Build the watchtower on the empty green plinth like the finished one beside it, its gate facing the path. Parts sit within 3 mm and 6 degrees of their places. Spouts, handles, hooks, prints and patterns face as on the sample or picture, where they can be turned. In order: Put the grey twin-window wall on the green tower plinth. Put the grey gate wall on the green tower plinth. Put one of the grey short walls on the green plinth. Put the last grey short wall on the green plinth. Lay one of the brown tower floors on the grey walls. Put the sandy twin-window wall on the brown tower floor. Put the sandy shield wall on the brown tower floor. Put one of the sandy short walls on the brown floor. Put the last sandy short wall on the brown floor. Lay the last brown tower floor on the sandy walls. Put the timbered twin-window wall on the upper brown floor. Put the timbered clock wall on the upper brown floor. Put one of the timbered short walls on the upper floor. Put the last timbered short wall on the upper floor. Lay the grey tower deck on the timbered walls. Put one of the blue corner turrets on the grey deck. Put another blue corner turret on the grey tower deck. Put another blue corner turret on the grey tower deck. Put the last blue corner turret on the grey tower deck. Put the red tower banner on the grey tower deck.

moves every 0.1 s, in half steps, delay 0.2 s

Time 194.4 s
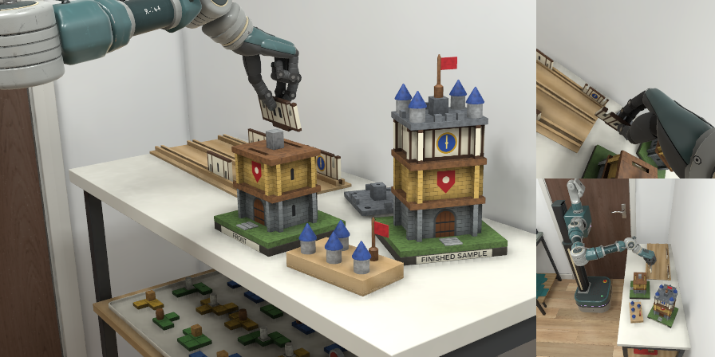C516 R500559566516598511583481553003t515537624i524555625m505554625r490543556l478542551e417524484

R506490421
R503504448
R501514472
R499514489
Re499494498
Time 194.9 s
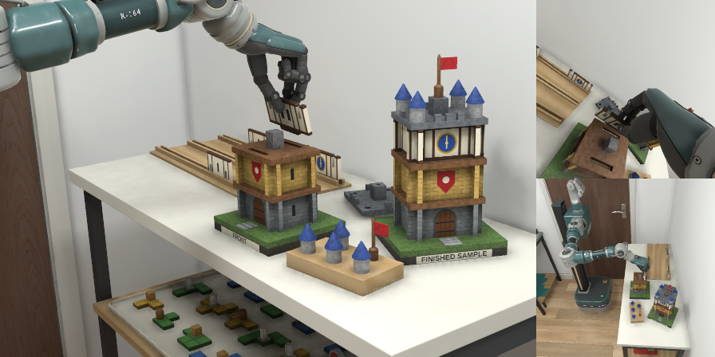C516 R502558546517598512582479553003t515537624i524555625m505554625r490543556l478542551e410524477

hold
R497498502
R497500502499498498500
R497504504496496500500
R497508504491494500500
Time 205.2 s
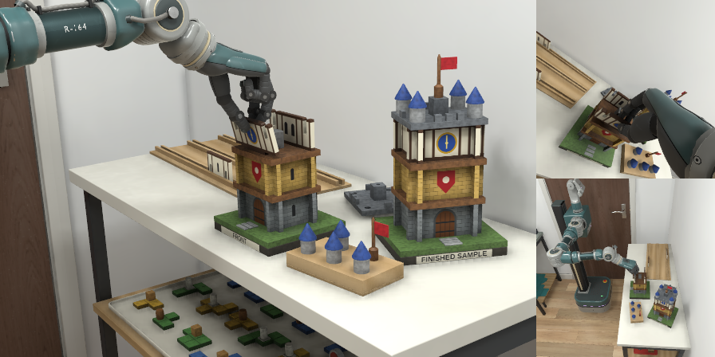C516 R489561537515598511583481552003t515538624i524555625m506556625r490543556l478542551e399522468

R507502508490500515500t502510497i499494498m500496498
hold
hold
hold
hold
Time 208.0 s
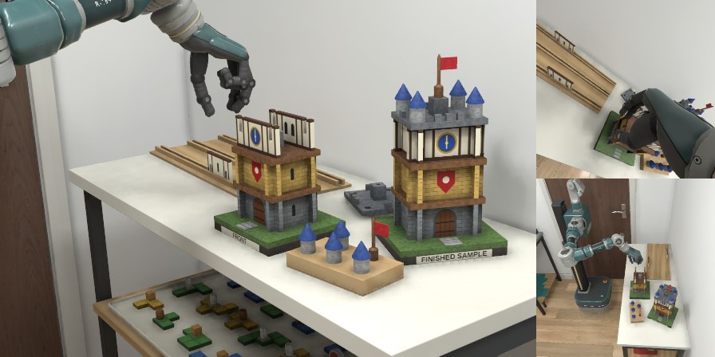C516 R475561562502600501585498552027t515525624i524568625m507568626r490539565l478539560e411523478

R469542597500502500500
R478542600
R489540600498502501500e555496574
R498540599
R504534598
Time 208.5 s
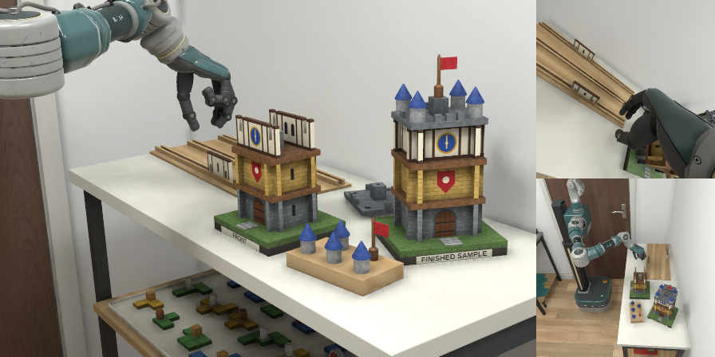C516 R468573587500600500586499551027t515525624i524568625m507568626r490540566l478539560e424526494

R504540598501500502500
R507542590
R506540577500500500500
R502538549
R499530528
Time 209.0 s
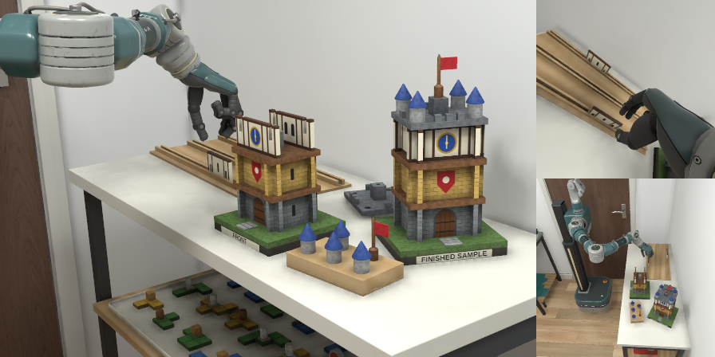C516 R470583610500600500586501551027t515525624i524568625m507568626r490540566l478539560e433530516

R498518508
hold
hold
hold
hold
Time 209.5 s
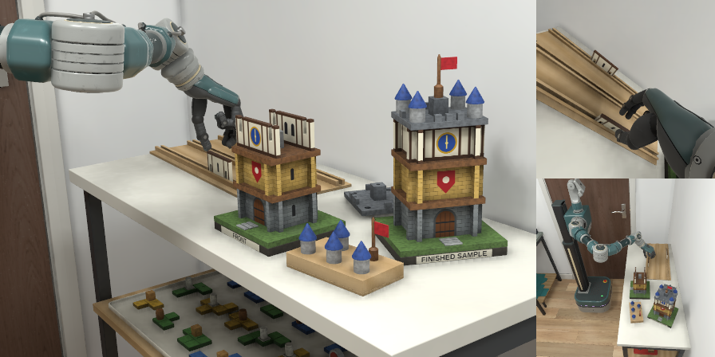C516 R471587614500600500586500551027t515525624i524568625m507568626r490540566l478539560e434532519

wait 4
R498510501t500505500i500495500m500494500
R498520501
R498528501t500505500i500495500m500494500
R498528501t500504500i500495500m500494500
R498524501t500504500i500495500m500494500
R497518499t500504500i500495500m500494500
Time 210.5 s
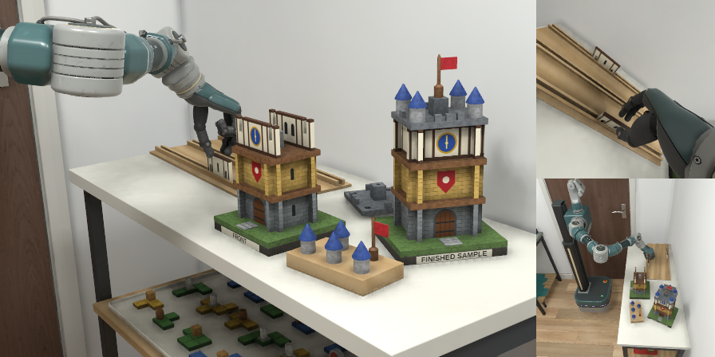C516 R471592614500600500586500551015t515531624i524562625m507561626r490540566l478539560e434534520

R497508499t500505500i500495500m499494500
Rt500505500i500495500m499494500
Rt500505500i500495500m500497499
Rt500502500
Rt500506498i499498499m500496498l501500499
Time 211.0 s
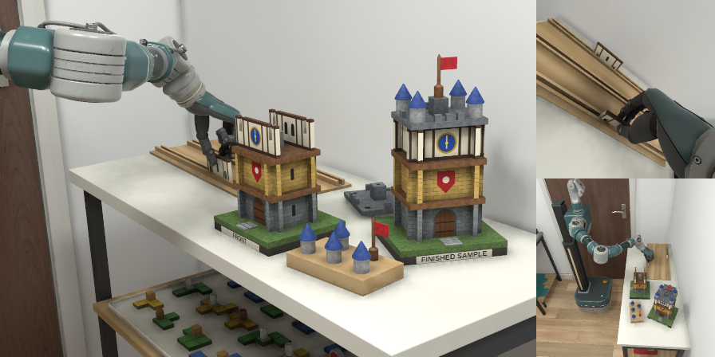C516 R471595614500600500586500551004t515535625i524555626m506554627r490540566l478539560e434535520

Rt501511496i498497498m499494497r500500497l501500497
R498496501t501513496i498496498m499493497
R498482501t501513496i499494498m499492497r500500497
R497464502t501512496r500500497l501500498e502482499
R497440499l501500498e502472495
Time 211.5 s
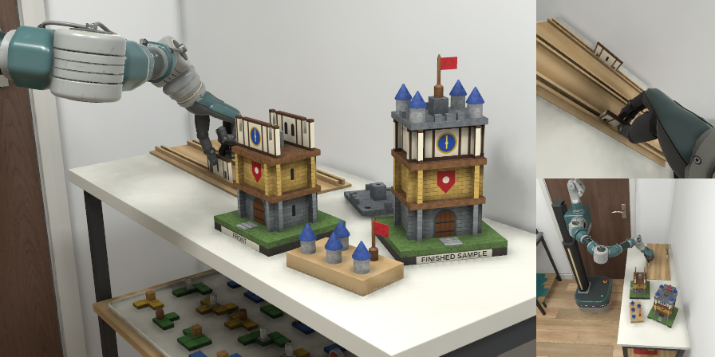C516 R471594614500600500586500551003t515537625i523555625m506554626r490540563l479539557e434535520

R498420497r500500497l500500498e503462496
R501402493r500500497l500500498
R502394487500502500500
R505394481501512497500r500501498l500501498
R507398476501522497500
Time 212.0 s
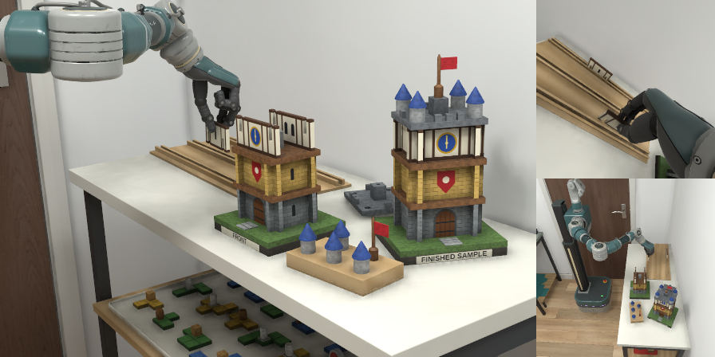C516 R472573612500600500586500551002t515536625i524554626m506553626r491540559l479539554e434526518

R509414467501530497500
R513432461502536495500r499501499l500501499
R517452452502538495500e495478487
R520464445500538496500e493482479
R521478440500538496500r500501499l500501499e493490479
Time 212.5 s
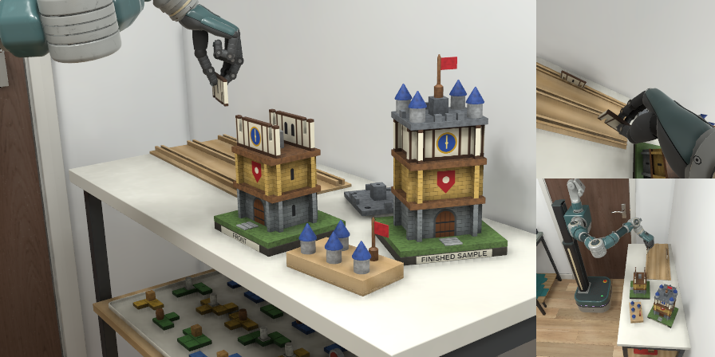C516 R475553603504600501596496526002t515536625i524554626m506553626r490541557l478541552e433519515

R522486437499538494500e493498479
R523492434499538494500e492498477
R523492434499538494500
R523490434499538494500
R521492435500538496500
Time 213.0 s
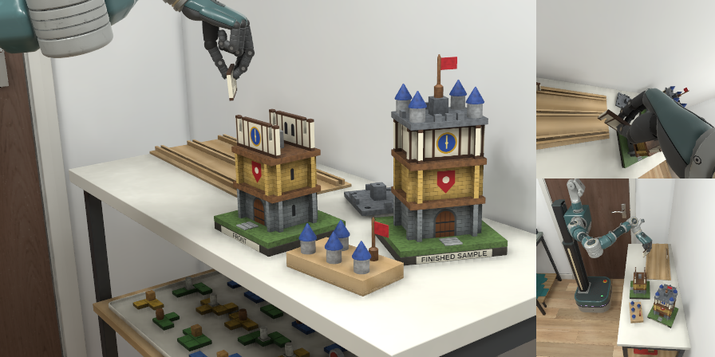C516 R482550586509600499599491492002t515536625i524554626m506553626r490542556l478542551e431517509

R524492436500538496500
R524492436497538495500
R524490436497538495500
R521492435497538495500
R523492434497538495500e496492493
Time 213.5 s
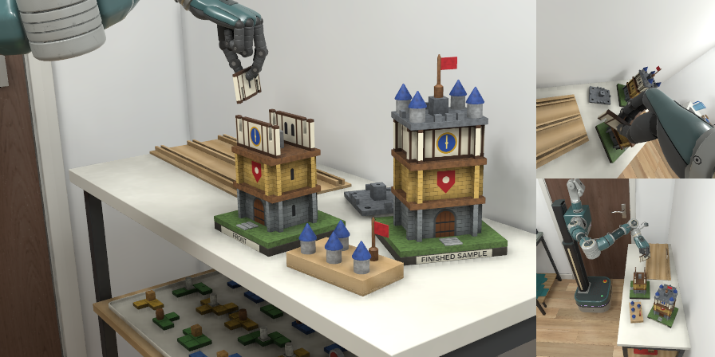C516 R489548570512599495591487460002t515536625i524554626m506553626r490542556l478542551e430517506

R524492436495538496500
R524490436495538496500
R524492436495538496500
R525490434495538496500
R525490434495536496500
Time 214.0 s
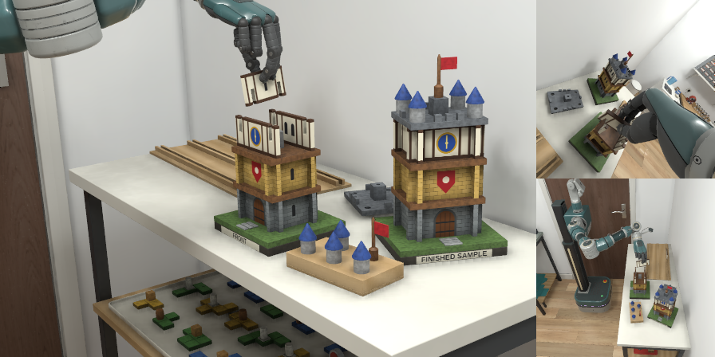C516 R496546552513598488572483432002t515536625i524554626m506553626r490542556l478542551e429516505

R526494431496530497500
R526502431496522497500
R517512449
R507520471499504498500
R501514490
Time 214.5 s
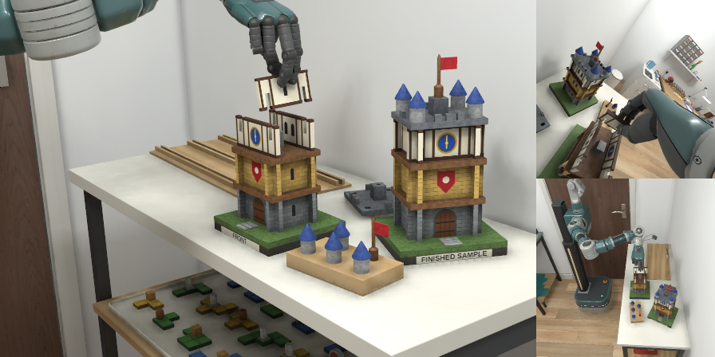C516 R502546535511598483554479418002t515536625i524554626m506553626r490542556l478542551e429517503

hold
hold
hold
hold
hold
R497500502498498501500
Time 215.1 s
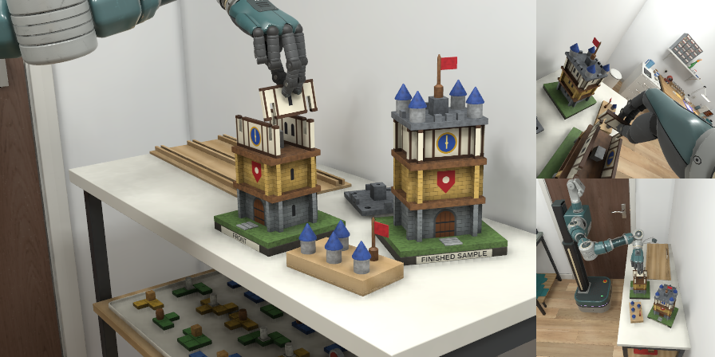C516 R503548534512598483554479418002t515536625i524554626m506553626r490542556l478542551e428518502

R497506502494496501500
R497510502494494501500
R497510502
R497508499e499496498
R497510499
R498510501
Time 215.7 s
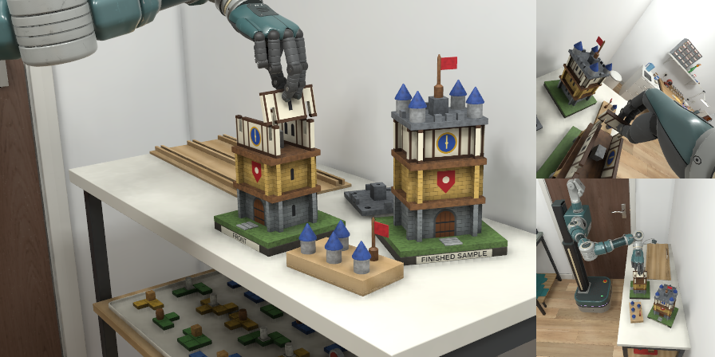C516 R503551534511597480556477421002t515536625i524554626m506553626r490542556l478542551e428518502

R497510502
R496510500
R496510500
R497510499
R498510501
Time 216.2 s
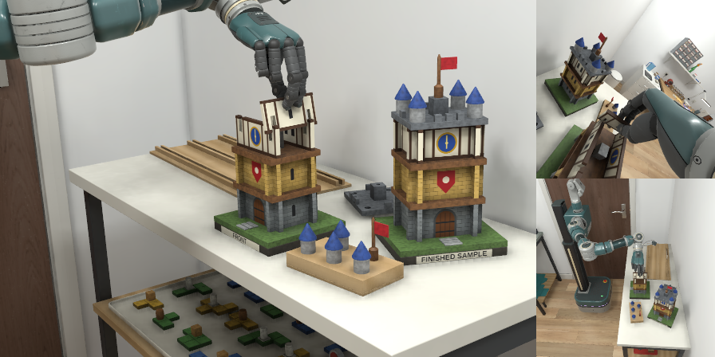C516 R503554534511597480556477421002t515536625i524554626m506553626r490542556l478542551e428519501

R497510502
R497508502
R497506502501500502500
R496504500504500503500
R497502499510500506500
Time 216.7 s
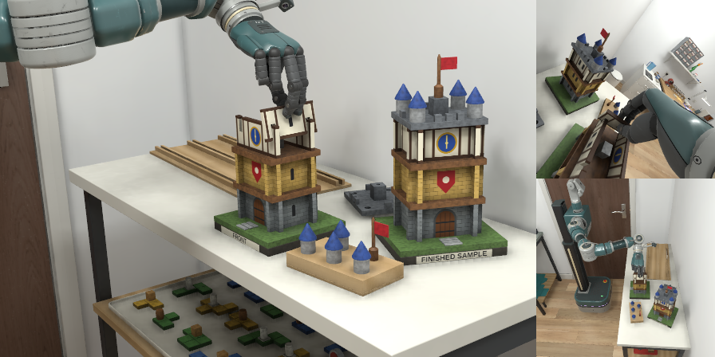C516 R503557534511597480556477420002t515536625i524554626m506553626r490542556l478542551e428520502

R498504497517500509500
R502506495518500513500
R501508493519500514500
R502508495518500511500
R498508497
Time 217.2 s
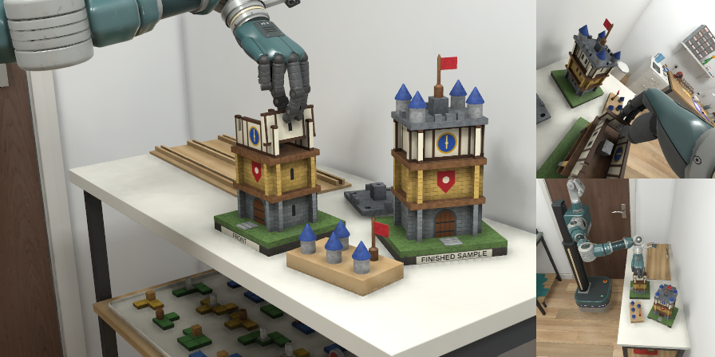C516 R503558534502600493557493418002t515536625i524554626m506553626r490542556l478542551e427520500

R498510501
R497510502
R497510502
R497508499
R496506497
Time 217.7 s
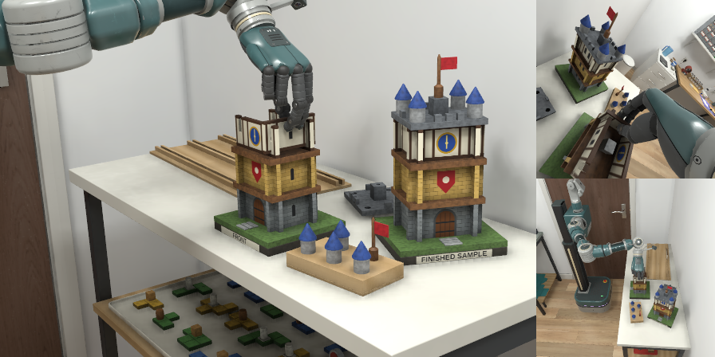C516 R503561534500600497558498418002t515536625i524554626m506553626r490542556l478542551e427521499

hold
hold
hold
Rt501506498i499497499m500496498
Rt501500500i500500501m500499500
Rt500499500i500501500m500501500
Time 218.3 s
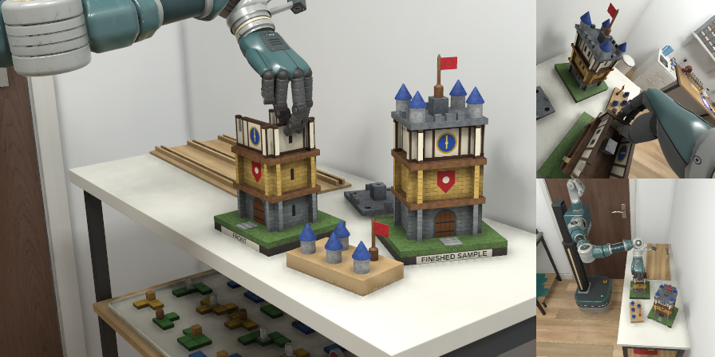C516 R503562533500600497558498418002t515536625i524554626m506553626r490542556l478542551e427521499

Rt500499500i500502500m500502500
R498498501t500498500i500503499m500503500
R498494501t500498500i500503500m500503500
R497478502t500494500i500507500m500509500r500499504l501498502
R497460502t500496500m500507499l500499503
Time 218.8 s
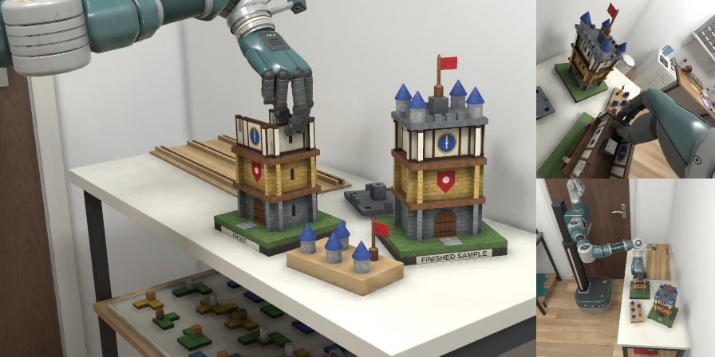C516 R503562533500600497558498418008t515533625i524557626m506556627r490542556l478542551e427521499

R495442512t500499500r500497504l501498506
R495436524r500499505l500499504
R492450551500496500500e513476532
R487476576500490500500r500501503l500500502
R486502597500478500500r500500502
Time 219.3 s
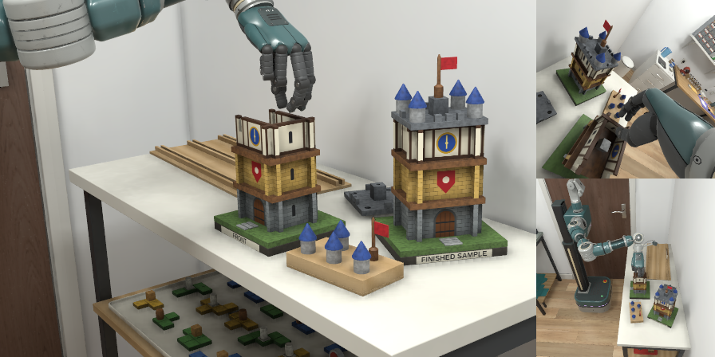C516 R503551536500600497558498418018t515530625i524563626m506563626r490539562l479540557e429517503

R485520605500470500500r500500502l500500502
R486528602500464500500
R486528597500460500500
R486528597502460499500
R484528598502460499500e510510531
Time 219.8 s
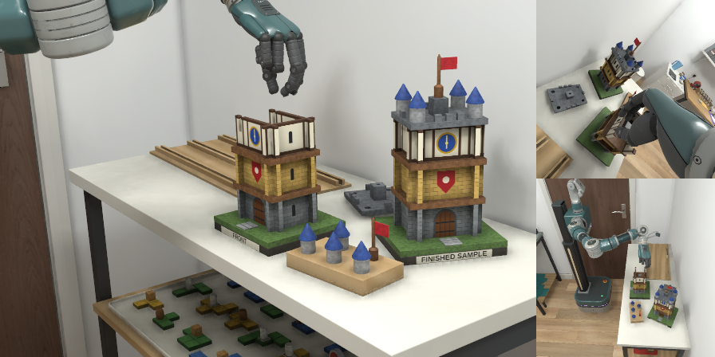C516 R500553561500600497575498434017t515531625i524563626m506563626r490540566l478539559e433518513

R486528597502460499500e511508535
R486530597503460501500e510508538
R486532597501462502500e509514541
R486526597500462500500e507512546
R486528597502460499500e508510548
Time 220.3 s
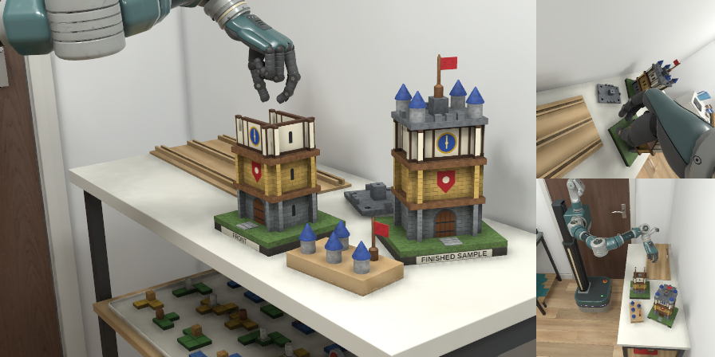C516 R497561586501600498594498465017t515531625i524563626m506563626r490540566l478539559e435521523

R486530597502460499500
R487524596503460501500
R486528597503460501500
R486528597502460499500
R486528597500462500500
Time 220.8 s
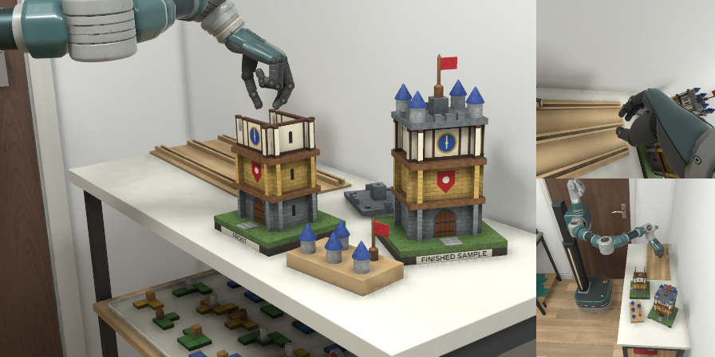C516 R495569611501600499600499499017t515531625i524563626m506563626r490540566l478539559e437524536

R486528597500462500500e496512562
R486530597503460501500
R487528599502462499500
R485530600502464499500
R486532597502472499500
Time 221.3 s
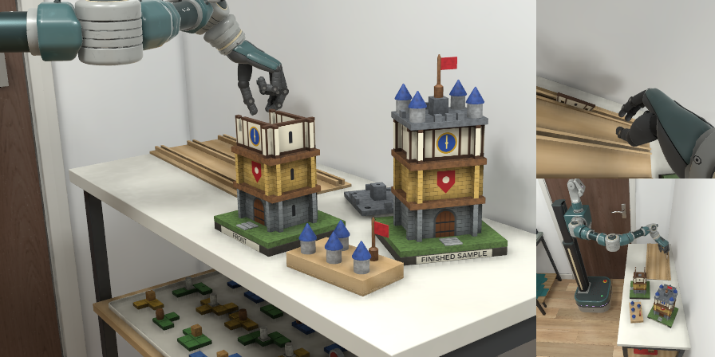C516 R492576637500600500594500534017t515531625i524563626m506563626r490540566l478539559e436528553

R488534585500482500500
R489536559500492500500
R492532532
R496518509502500499500
R497506502
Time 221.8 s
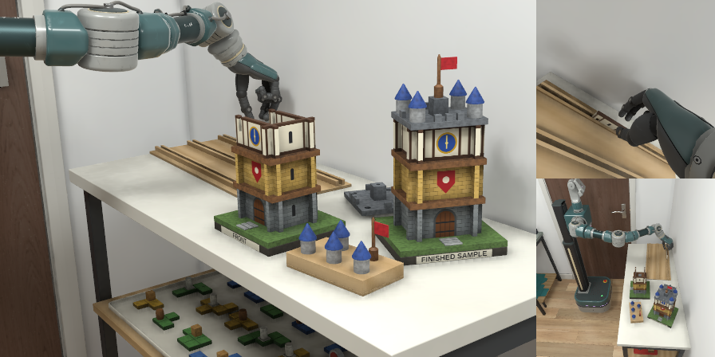C516 R489585657500600499586500550017t515531625i524563626m506563626r490540566l478539559e430533570

hold
hold
R500508500
R500520500
R499530498
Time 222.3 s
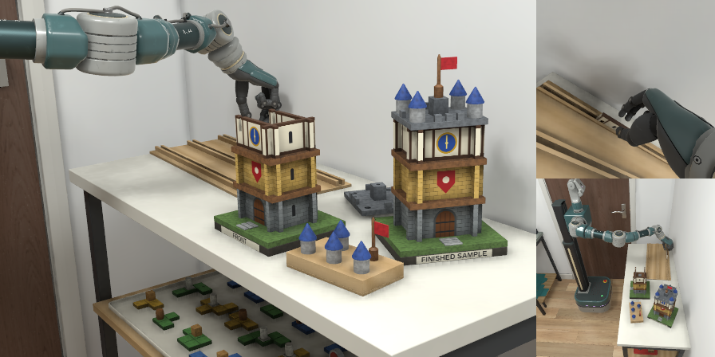C516 R489587658500600500586500550017t515531625i524563626m506563626r490540566l478539559e430534571

R497530499
R497524499
R496516500e497502506
hold
R497500499
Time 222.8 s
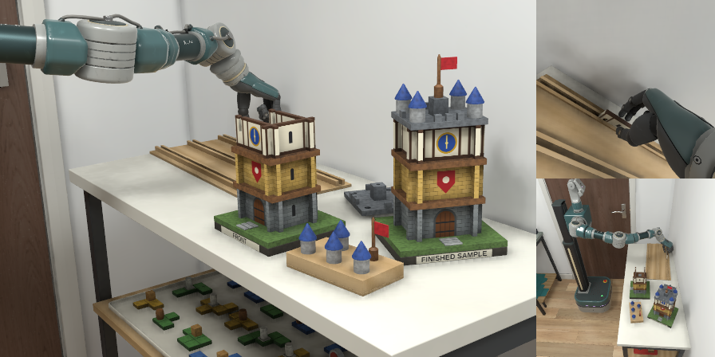C516 R490594658500600500586500550017t515531625i524563626m506563626r490540566l478539559e429537572

hold
hold
Rt500504500i500496500m500497500
R498498501t500507500i500493500m500494500
hold
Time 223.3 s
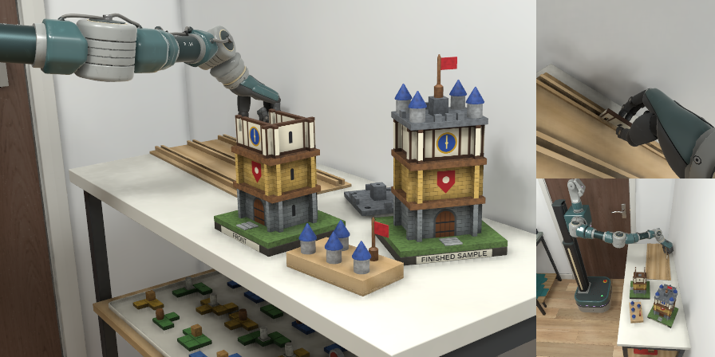C516 R490595658500600500586500550016t515531625i524563626m506563626r490540566l478539559e429537572

Rt500506499i499493499m500494499
Rt500506499i499493499m500494499
Rt500501500i500498500
Rt500505498i499498499m500499499
R497500499t501510496i499496498m500498498r500501498l501500499
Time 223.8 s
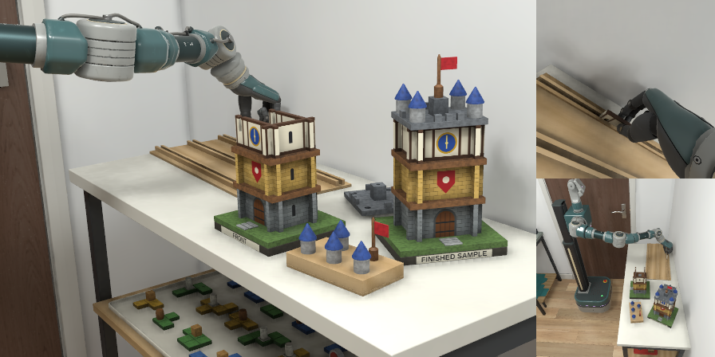C516 R490595658500600500586500550004t515536625i524555626m506555626r490540566l478539559e429537572

R497492499t501514495i499495498m500497498r500500497l501500497
R497476499t501512496i499494498
R493458488r500500497
R487450468500502500500m499495498r500500497l501500498
R481450442500510500500l501501498
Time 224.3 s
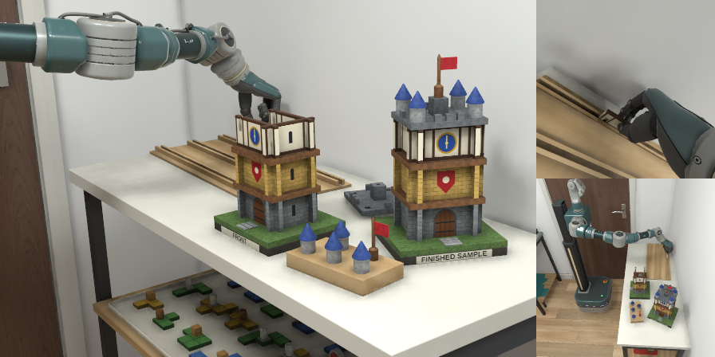C516 R490591657500600500586500550003t515538624i524556626m507556625r490540563l479540556e430535571

R478454420501522497500r500500497l500501498
R474460412501530497500
R473464414500536496500r500501497l500500498
R476464420500538496500e509476438
R478468423500538496500l500501498
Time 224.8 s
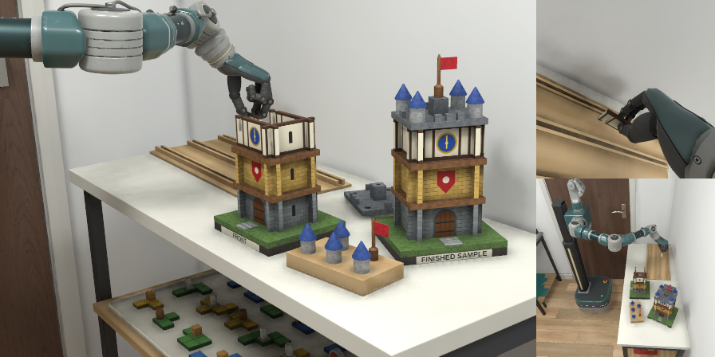C516 R485580638503600501595497533003t515538624i524556626m506556625r490540559l479540553e436530550

R479466422500538496500r499501499
R481468421500540496500
R485466419500540496500
R487466420500540496500t501510497r500501499l500500499
R492466420498538497500
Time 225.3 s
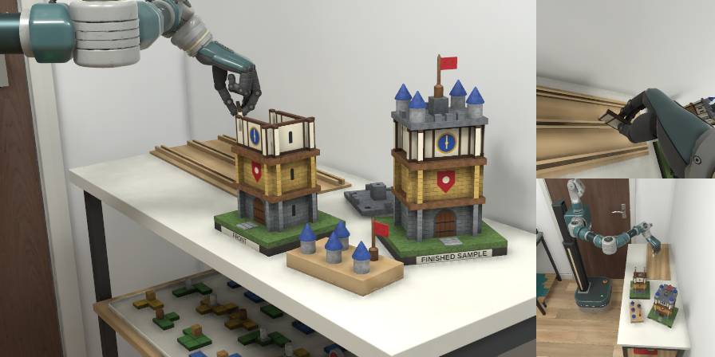C516 R481572618508600500600492499003t515538624i524556626m506556625r490542557l478541552e437526536

R495466421497538495500
R497466421497540495500e498484467
R500466422497540495500e495482471
R505466422498538497500e495486471
R506468421496538497500e494492469
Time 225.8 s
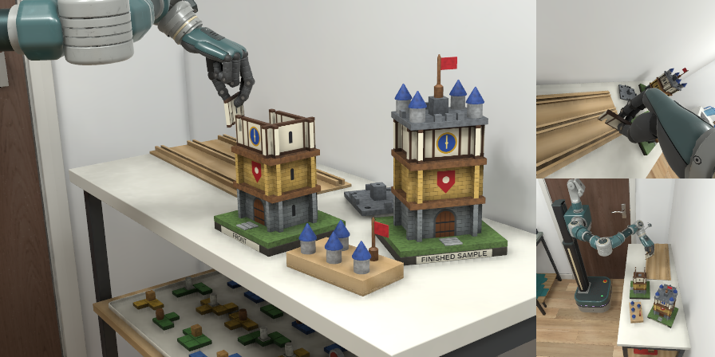C516 R480563597512599496593487466003t515538624i524555626m506556625r490542556l478541551e436522526

R512464422495538496500e494488473
R514466423495538496500e494476476
R517466424495538496500e492462477
R520466425495538496500e491456480
R521464422495538496500e489452481
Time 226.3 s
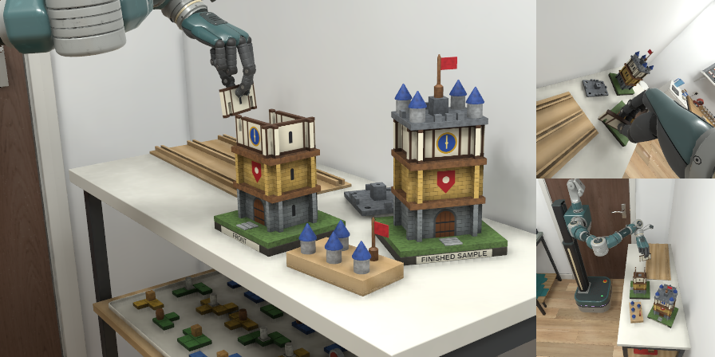C516 R484555577513599490576483437003t515538624i524555626m506556625r490542556l478541551e434517519

R523464418496538497500e487448480
R521466419496530497500e484452475
R520472425496520497500e482458471
R513486442497510499500e485474474
R508504466e492494482
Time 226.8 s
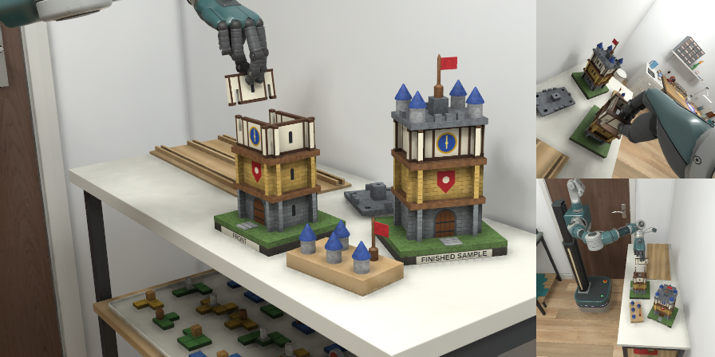C516 R490547556512598483555480419003t515538624i524555626m506556625r490542556l478541551e430504512

R503514485
R500510496
hold
hold
hold
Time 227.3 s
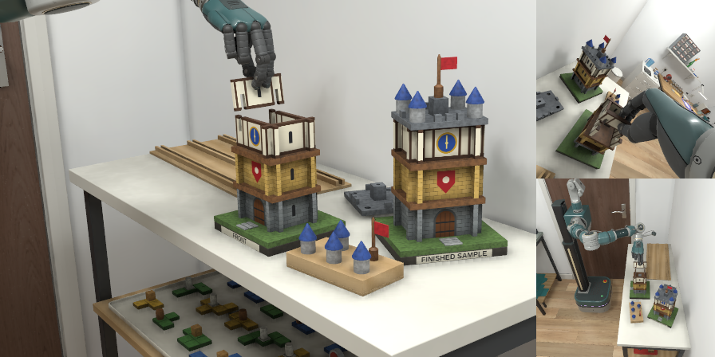C516 R492548551511598482554479418003t515538624i524555626m506556625r490542556l478541551e429504510

hold
R497500502499502498500
R495506503497504495500
R496510505495504491500
R497510504494504494500
R497508502
R496508500i498493498r500501500
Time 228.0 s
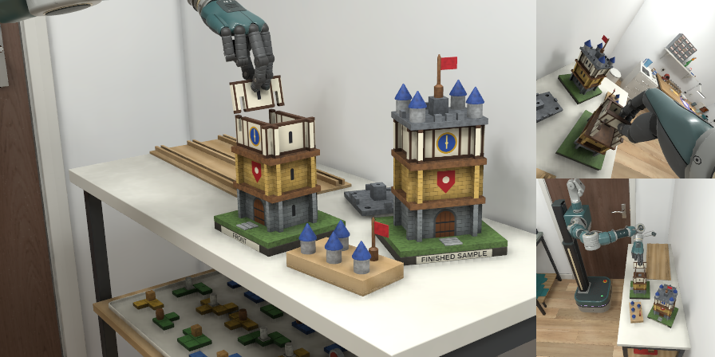C516 R492550552514597480551475418003t515538624i524555626m506556625r490542556l478541551e430504511

R496510497
R497510499
R498512501
R497510502
R496510500
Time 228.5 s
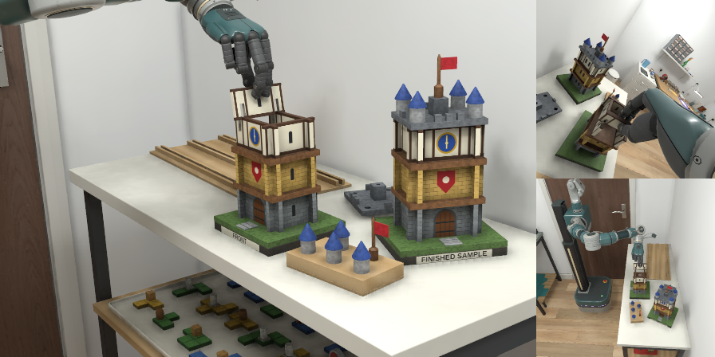C516 R492553551514597479550475417003t515538624i523555626m506556625r490543556l478541551e430506511

R496510500
R498510501
R497510502
R497508502
R497506502503500501500
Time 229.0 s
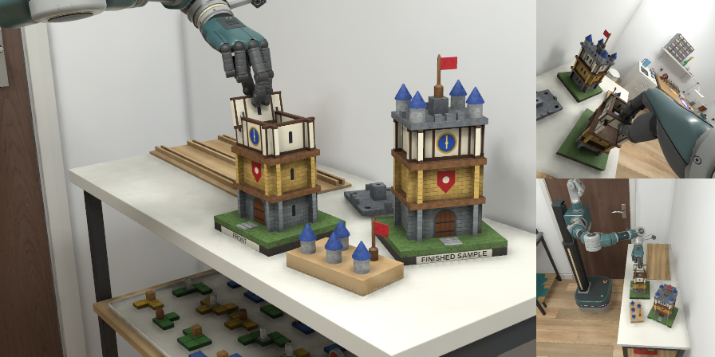C516 R492556552514597479550475417003t515538624i523555626m506556625r490543556l478541551e431507511

R497502502506500503500
R497502499513500507500
R500502496518500511500
R501506493518500513500
R501510493519500514500e492502482
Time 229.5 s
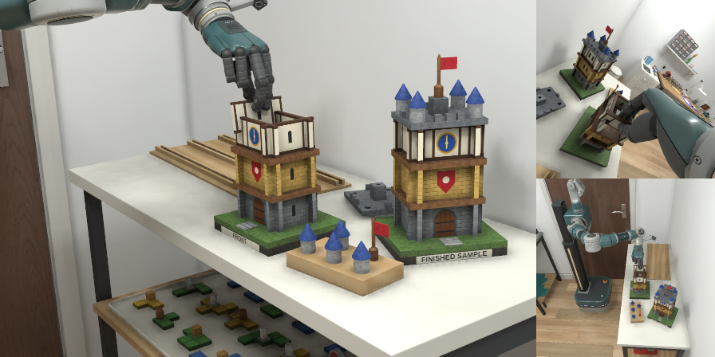C516 R491557552511598485551481416003t515538624i523555626m506556625r490543556l478541551e430508509

R500512496515500510500
R499510498
R496508500
R496510500
R497510499
